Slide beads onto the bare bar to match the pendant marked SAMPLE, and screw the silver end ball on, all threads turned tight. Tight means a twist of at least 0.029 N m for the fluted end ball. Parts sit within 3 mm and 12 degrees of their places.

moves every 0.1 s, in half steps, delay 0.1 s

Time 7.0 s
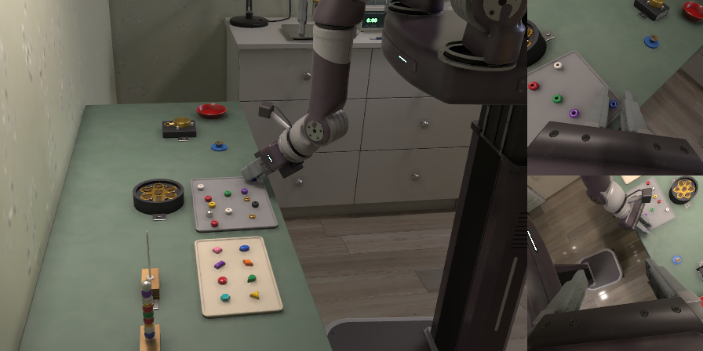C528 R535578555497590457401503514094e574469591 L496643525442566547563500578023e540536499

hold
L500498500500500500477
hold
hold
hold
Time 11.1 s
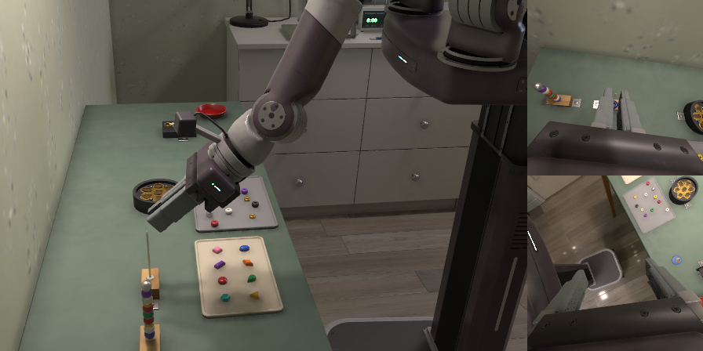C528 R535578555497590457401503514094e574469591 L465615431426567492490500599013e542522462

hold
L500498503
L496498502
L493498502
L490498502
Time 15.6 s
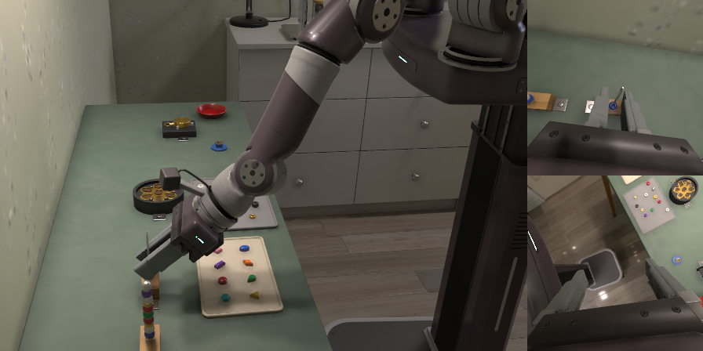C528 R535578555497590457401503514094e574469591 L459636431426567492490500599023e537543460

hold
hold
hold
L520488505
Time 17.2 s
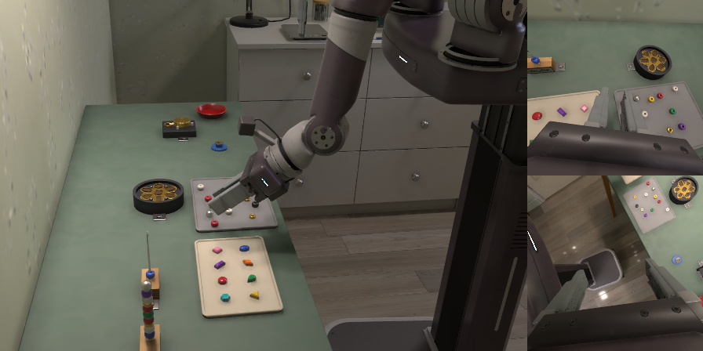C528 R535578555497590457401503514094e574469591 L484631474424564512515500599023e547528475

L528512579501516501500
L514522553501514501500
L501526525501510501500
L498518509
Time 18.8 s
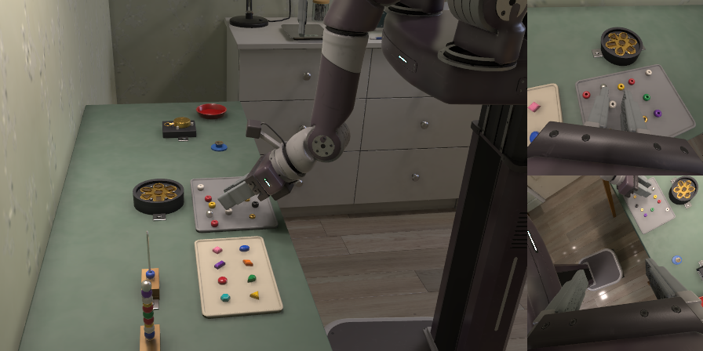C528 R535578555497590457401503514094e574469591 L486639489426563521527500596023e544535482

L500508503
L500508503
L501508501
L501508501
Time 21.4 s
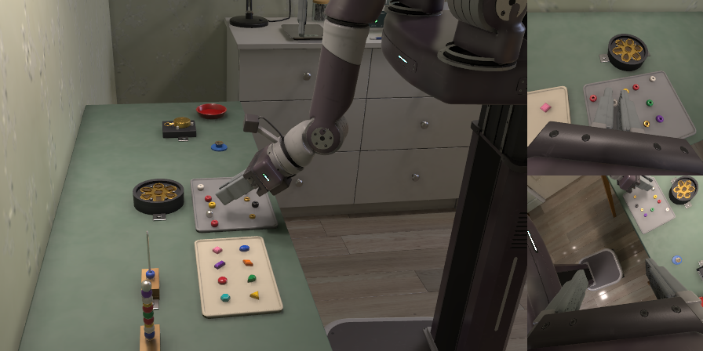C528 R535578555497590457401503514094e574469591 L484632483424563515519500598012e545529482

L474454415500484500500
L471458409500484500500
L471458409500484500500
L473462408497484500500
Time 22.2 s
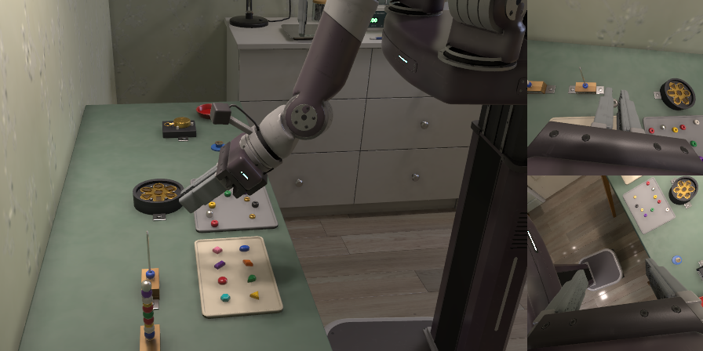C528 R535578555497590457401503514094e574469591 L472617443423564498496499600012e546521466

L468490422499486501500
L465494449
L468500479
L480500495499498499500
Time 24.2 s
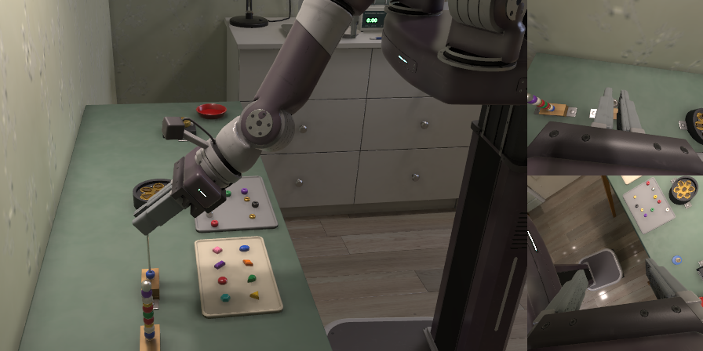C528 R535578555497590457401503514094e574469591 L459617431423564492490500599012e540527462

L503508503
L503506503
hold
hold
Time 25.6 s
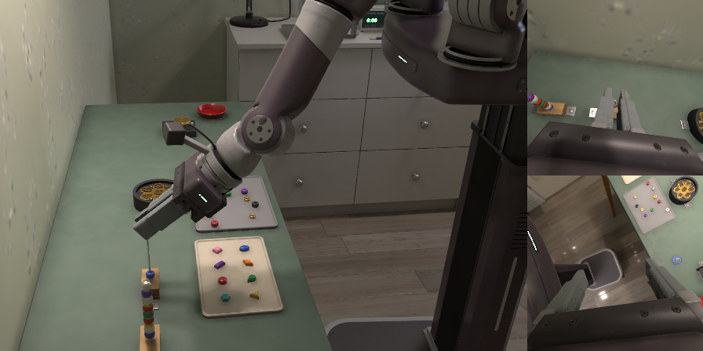C528 R535578555497590457401503514094e574469591 L459619431423564492490500599012e540529462

L501548501
L501550501
L503546503
L503536503499500501500
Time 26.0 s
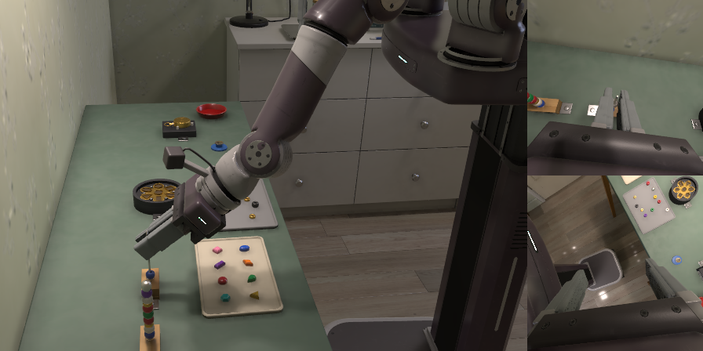C528 R535578554497590457401503514094e574469591 L459630431424564492490500599012e538540461

L503520503
hold
hold
hold
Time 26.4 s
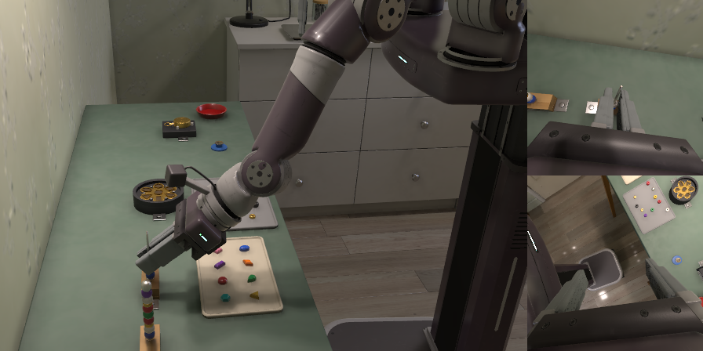C528 R535578554497590457401503514094e574469591 L459635431423564492490500599012e538543461

L501498501
L501500501
L501504501
L501506501
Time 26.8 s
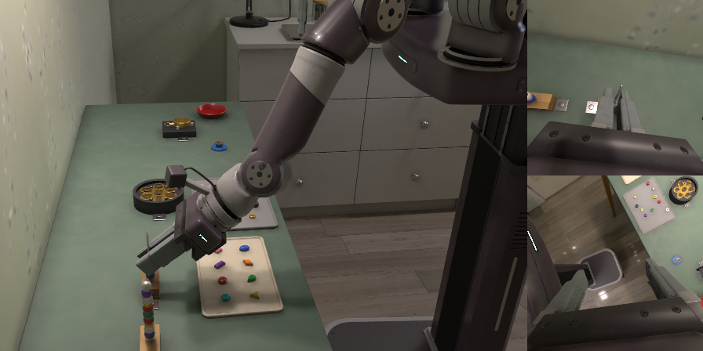C528 R535578555497590457401503514094e574469591 L459635431423564492490500599012e538544461

L501504501
L503498503
hold
L501498501
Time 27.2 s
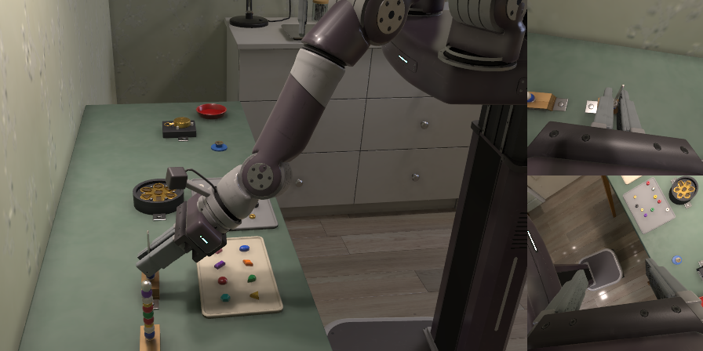C528 R535578555497590457401503514094e574469591 L459636432423563492490500599012e538544461

hold
hold
hold
hold
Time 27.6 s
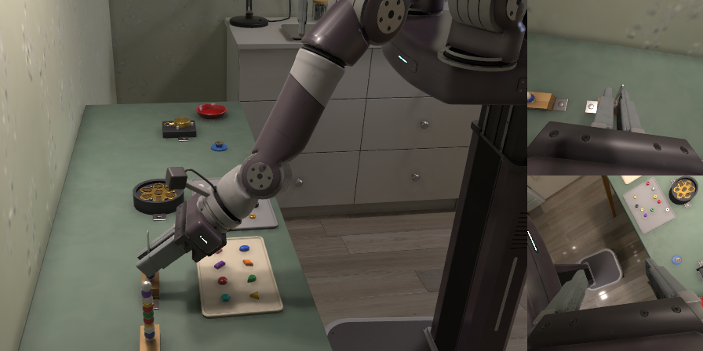C528 R535578555497590457401503514094e574469591 L459636432423564492490500599012e538544461

L501498501500500500511
hold
hold
L501496501
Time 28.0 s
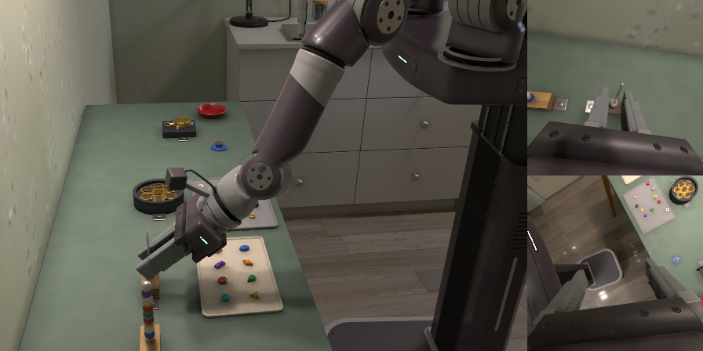C528 R535578554497590457401503514094e574469591 L459636431423564492490500599023e538544461

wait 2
L521488503
L541478508500502500497
L559472524500508500500
L567474545501514499500
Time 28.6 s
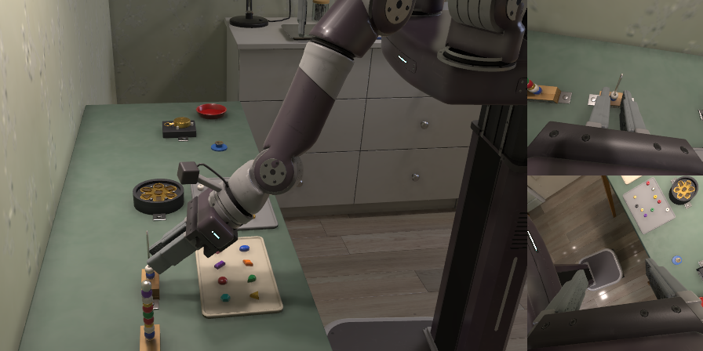C528 R535578554497590457401503514094e574469591 L465633432423564493491500600020e541540461

L566484567501518499500
L560494583500520497500
L556498591500520497500
L554498592501520499500
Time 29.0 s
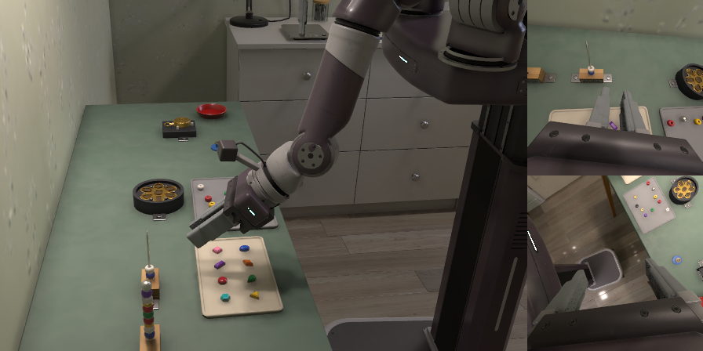C528 R535578555497590457401503514094e574469591 L480630449424565503505501600020e547530465

L556498591501520499500
L557498592501520499500
L557498592500520500500
L557500592500520500500
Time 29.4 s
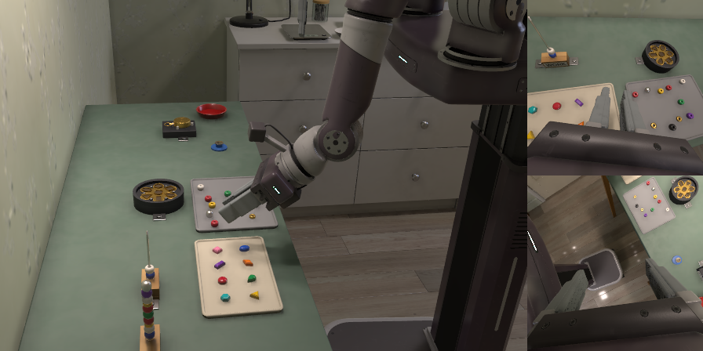C528 R535578555497590457401503514094e574469591 L491630469426566514518501598020e551526472

L551506587501520499500
L542512576501518499500
L525522552501516499500
L507528525501510499500
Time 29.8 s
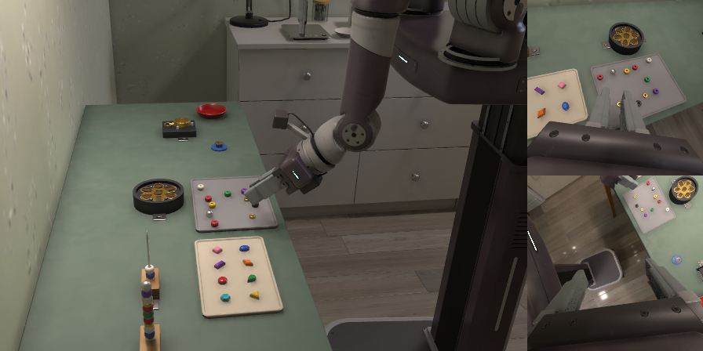C528 R535578555497590457401503514094e574469591 L499633484429566523531500595020e551527477

L498520511501506499500
hold
hold
hold
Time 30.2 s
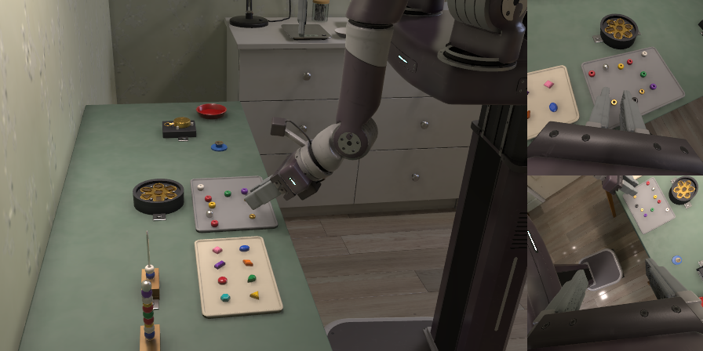C528 R535578555497590457401503514094e574469591 L499636485430567525533500594020e550529477

L497510506
L492522509
L490524508
L495520506
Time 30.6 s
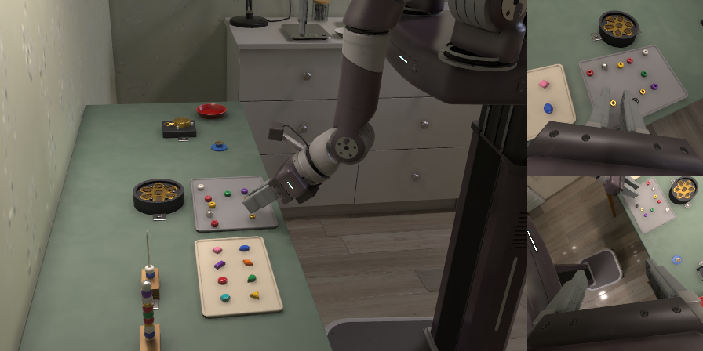C528 R535578555497590457401503514094e574469591 L497640486430567525533499594020e548533477

L500518503
L501516501
L503510500
hold
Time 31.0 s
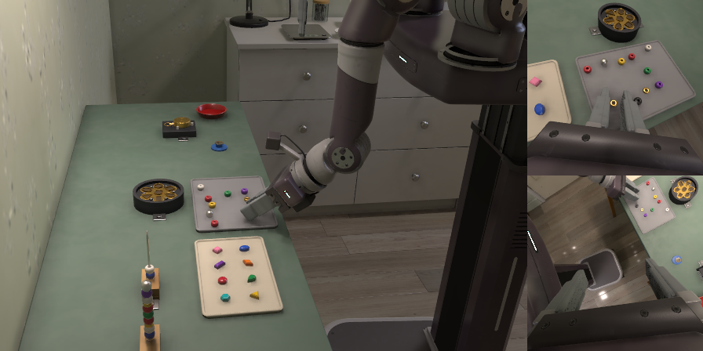C528 R535578555497590457401503514094e574469591 L497643487430567525533499594020e548537477

hold
hold
L500498503
hold
L499498501
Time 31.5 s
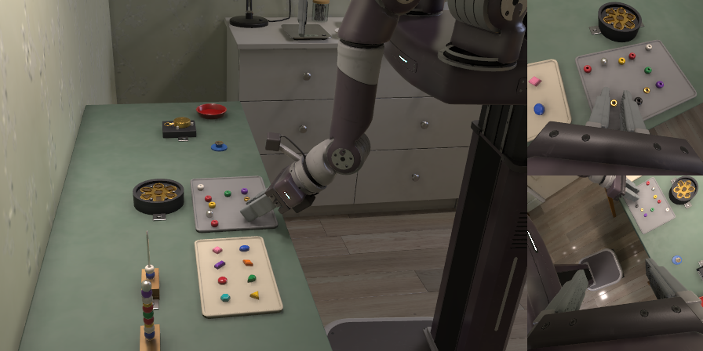C528 R535578555497590457401503514094e574469591 L497644487430567525533499594020e548537477

L500498500499500501480
hold
L501498501500500500500
hold
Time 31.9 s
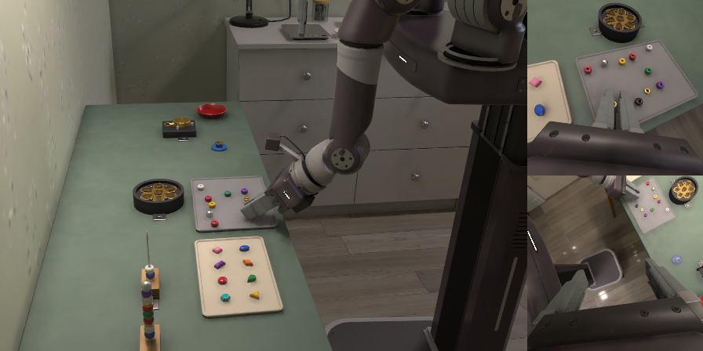C528 R535578555497590457401503514094e574469591 L496643487430567525533500594010e548537477

hold
hold
L501476499500496500500
L498454493500492500500
L486438474500486500500
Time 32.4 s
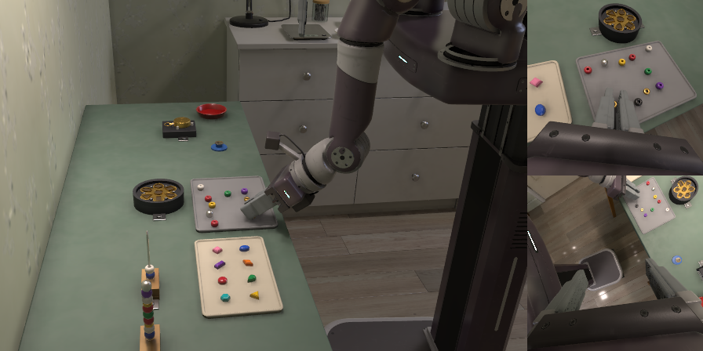C528 R535578555497590457401503514094e574469591 L496640486429567523531500595010e549532478

L473434452500484500500
L462442431500482500500
L456452417500482500500
L454456413499482501500
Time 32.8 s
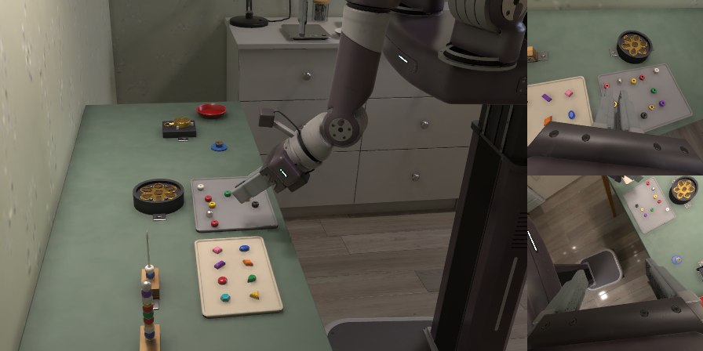C528 R535578555497590457401503514094e574469591 L490628475427567515519499598010e550522475

L454458413497480500500
L454462413499480499500
L453466412500482500500
L454472410499482501500
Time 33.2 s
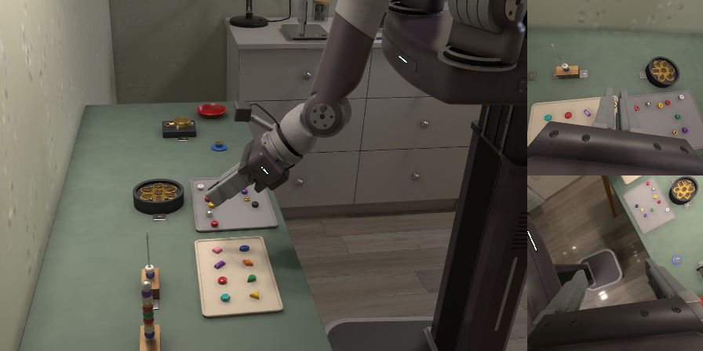C528 R535578555497590457401503514094e574469591 L480619455426567505506499600010e549519469

L453478409499482501500
L452484416497482500500
L452488425499484499500
L455494451500490500500
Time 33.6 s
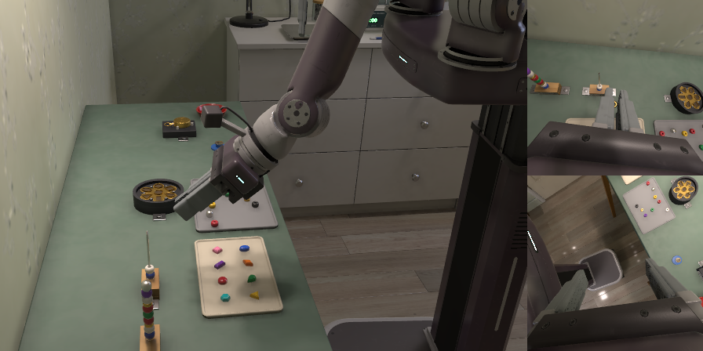C528 R535578554497590457401503514094e574469591 L471616438426567496495500600010e546520464

L463500478499496501500
L480500495
hold
hold
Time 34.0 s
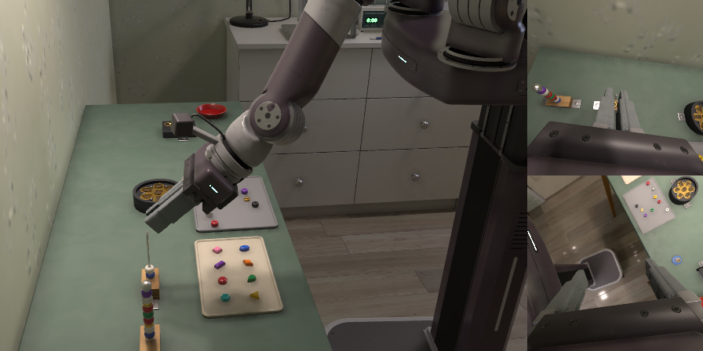C528 R535578554497590457401503514094e574469591 L463616431426567493490500600010e542523462

L502498504
hold
hold
hold
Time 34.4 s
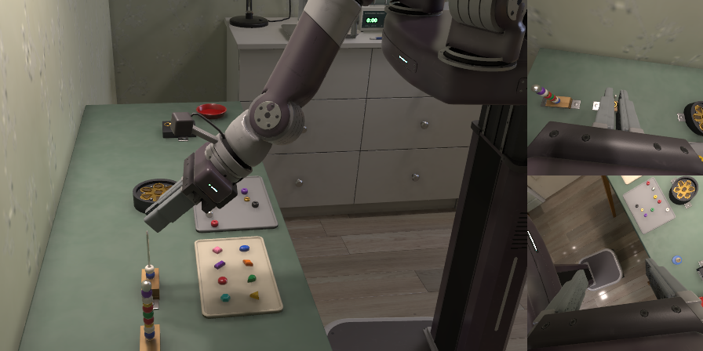C528 R535578554497590457401503514094e574469591 L463616431426567493490500600010e542524462

hold
hold
L500498503
L494498503
L490498502
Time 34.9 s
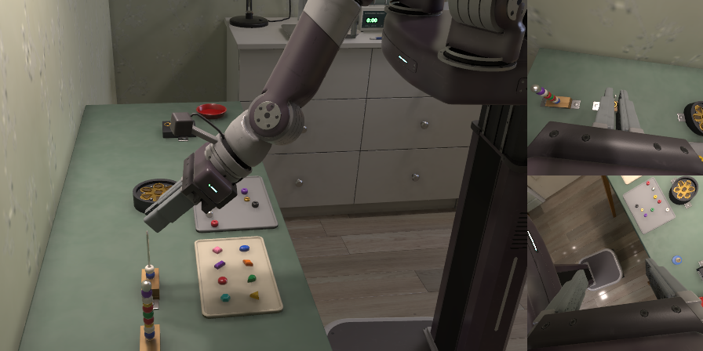C528 R535578555497590457401503514094e574469591 L463616431426567493490500600010e541524462

L490498502
L490498502
L492496503
L493498502
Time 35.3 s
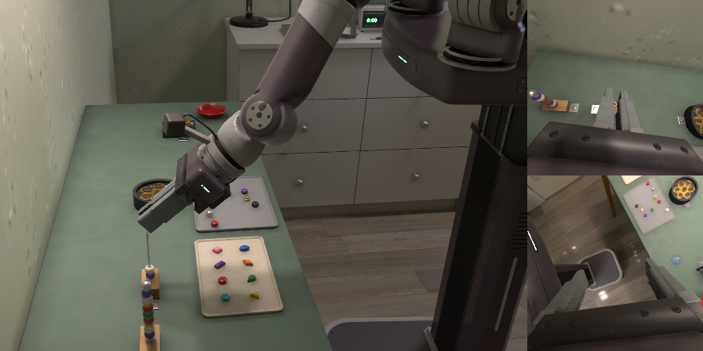C528 R535578555497590457401503514094e574469591 L461616431426567493490500600010e540525462

L493502502
L494504503
L499506501
L501506501
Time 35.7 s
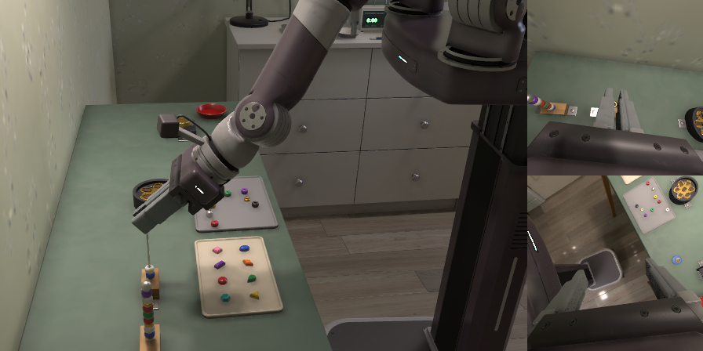C528 R535578555497590457401503514094e574469591 L459617431426567493490500600010e539526462

L501506501
L503504503
L503502503
hold
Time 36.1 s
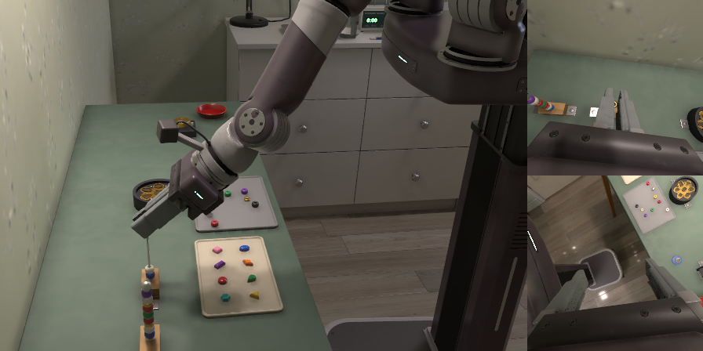C528 R535578554497590457401503514094e574469591 L459619431426567493490500600010e539528462

hold
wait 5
L503514503
L503532503
L501540501
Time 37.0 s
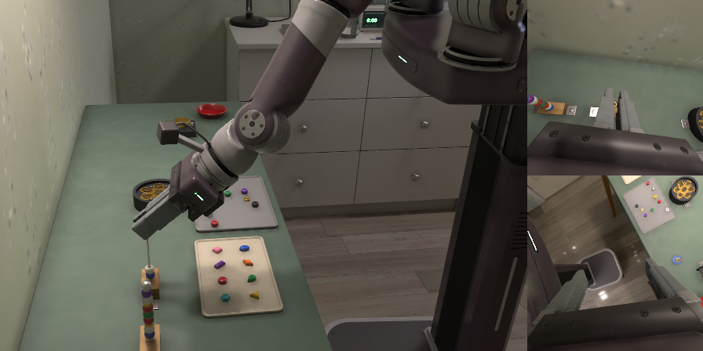C528 R535578555497590457401503514094e574469591 L459620431426567493490500600010e539529462

L501542501
L501538501
L504532501
L504518501
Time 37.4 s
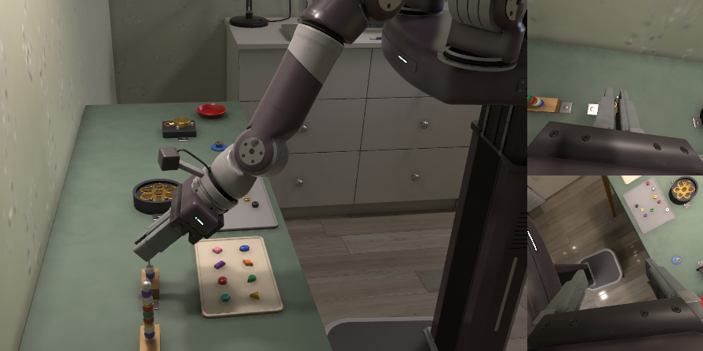C528 R535578554497590457401503514094e574469591 L459630431426567493490500600010e538537461

L501508501500500500513
hold
hold
hold
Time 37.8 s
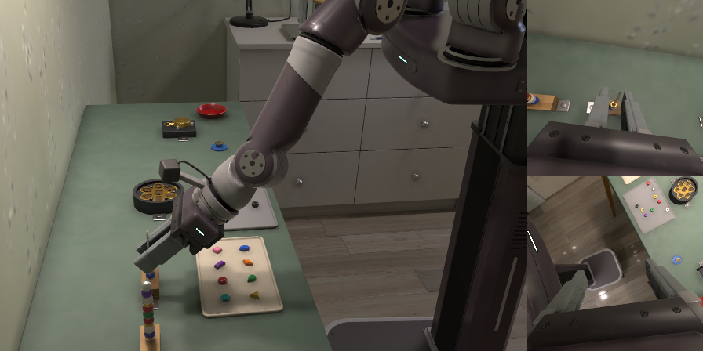C528 R535578555497590457401503514094e574469591 L459633431426567493490500600023e537540461

hold
hold
L523486504
L544476510500502500500
L553474534500510503500
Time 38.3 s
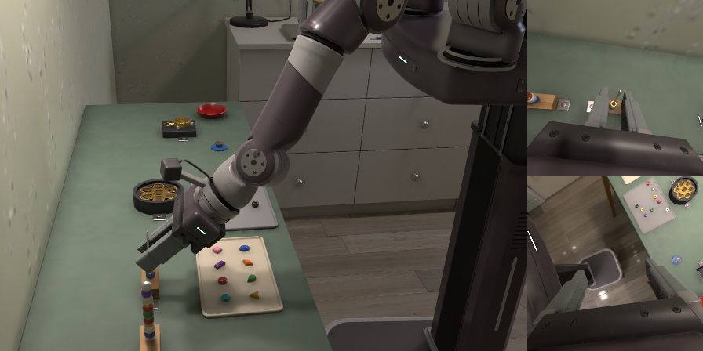C528 R535578554497590457401503514094e574469591 L461632432426567493490500600023e539539461

L553480561500520503500
L538488586500526503500
L524498605502528504500
L517502612502526504500
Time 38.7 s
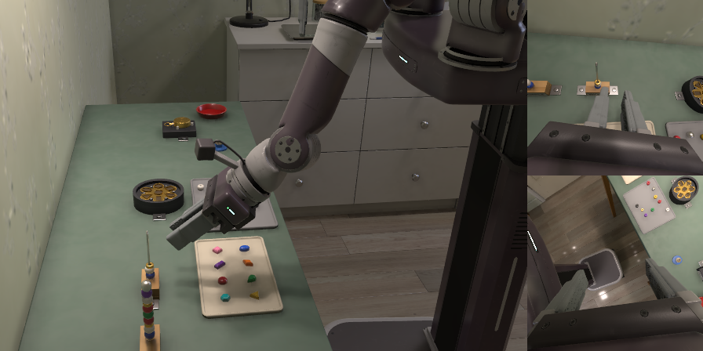C528 R535578554497590457401503514094e574469591 L471628446424565504505500600023e544531466

L519502614503526503500
L521502614503526503500
L521502611502526504500
L521502611502528504500
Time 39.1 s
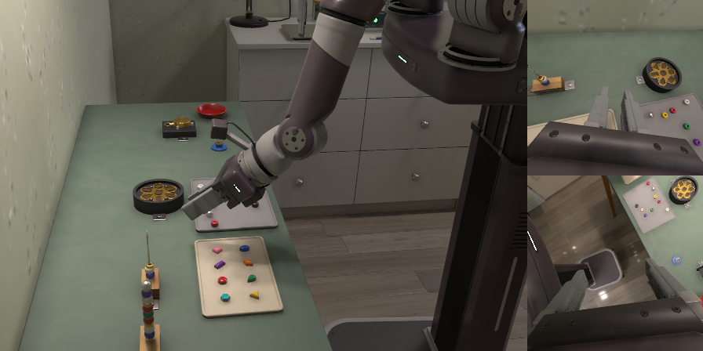C528 R535578555497590457401503514094e574469591 L474629470425564518523500597023e543530474

L519502611502528504500
L518508605503526503500
L515514594503524503500
L506524565500520503500
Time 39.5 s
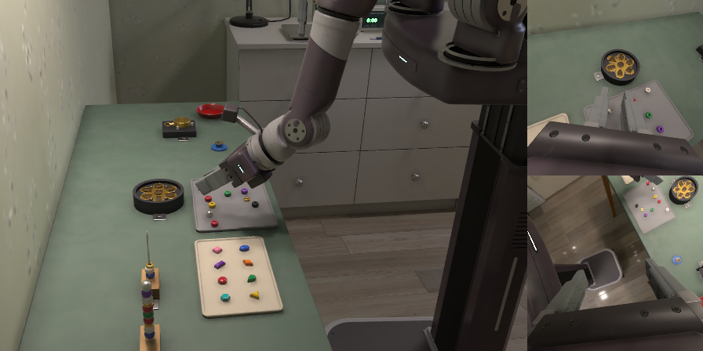C528 R535578555497590457401503514094e574469591 L477631492428562532541500591023e542531483

L498530536500516503500
L498520514
hold
hold
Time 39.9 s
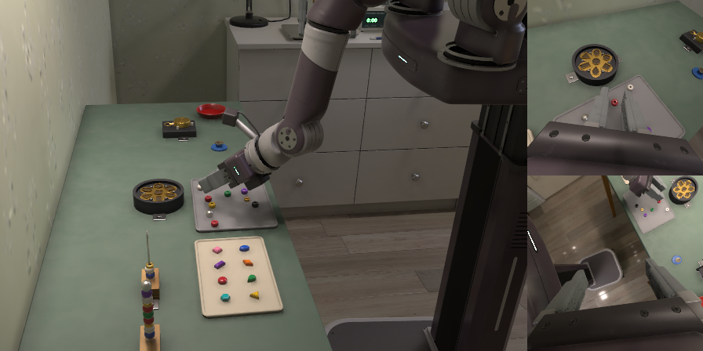C528 R535578555497590457401503514094e574469591 L477636499431561539549500587023e540536484

hold
L496510510
L491522516
L494524513
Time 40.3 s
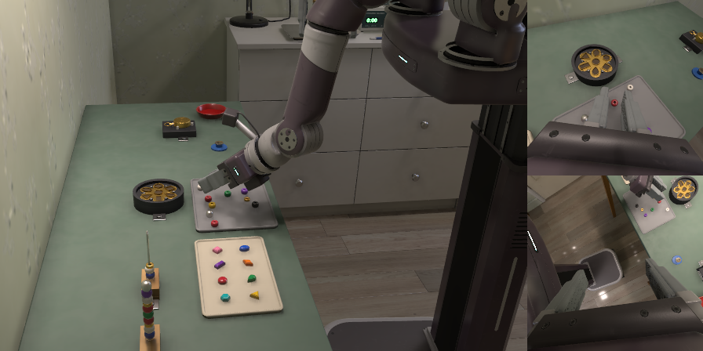C528 R535578555497590457401503514094e574469591 L476637500431561539549500587023e539538485

L496522507
L500520503
L501516501
L501508501
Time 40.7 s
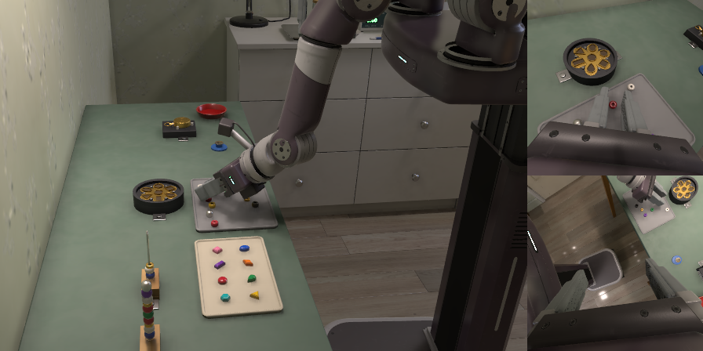C528 R535578555497590457401503514094e574469591 L475643502431561539549500587023e538543485

hold
L503500500
hold
L503500500500500500477
hold
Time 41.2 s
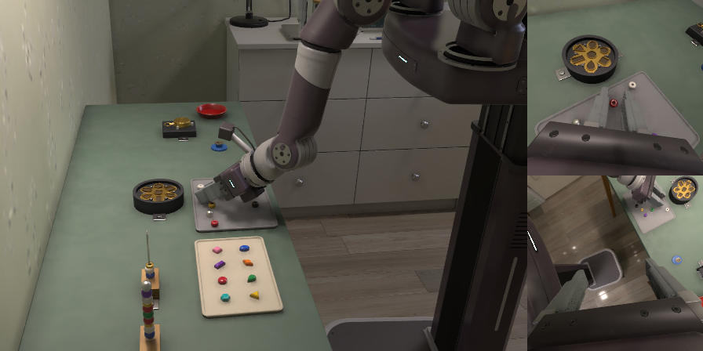C528 R535578555497590457401503514094e574469591 L475643502431560539549500587023e538543485

L501500501
hold
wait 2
L500476497500496500500
L499450489500488500500
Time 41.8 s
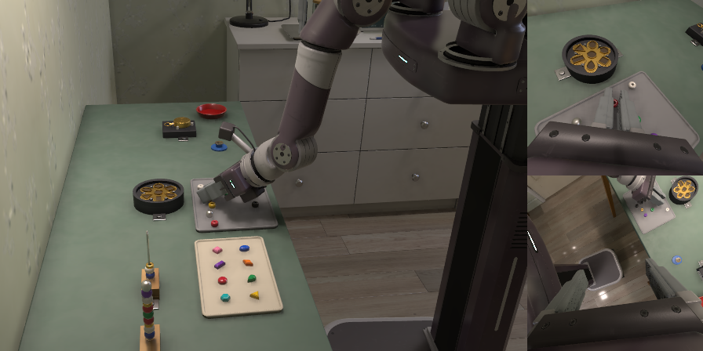C528 R535578555497590457401503514094e574469591 L475643502430561539549500587012e538541485

L497436462500480500500
L495436434500476500500
L491444411500476500500
L488452397500476500500
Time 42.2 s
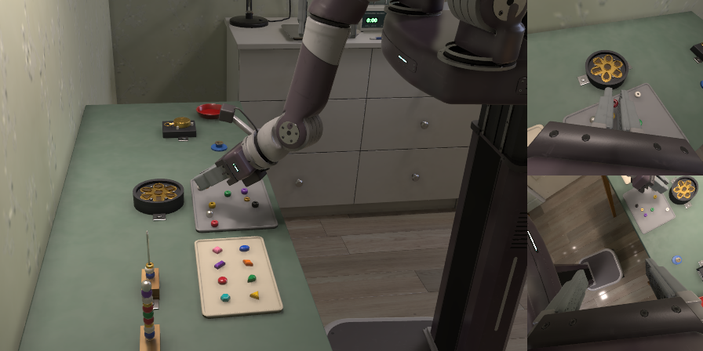C528 R535578555497590457401503514094e574469591 L474630491425560528535500594012e542530482

L487460394499474499500
L487460392499474499500
L490464391500474500500
L490466391499474501500
